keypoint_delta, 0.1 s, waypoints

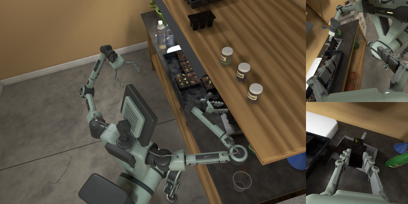R 275 1137 836, 80 53 29, 34 0 -94, 40. L -253 981 979, 58 53 -61, -80 25 -54, 116. Camera 1301, -10 77 63, 99 12 0

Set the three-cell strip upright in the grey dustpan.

R535511480519499462498499478 L500499500
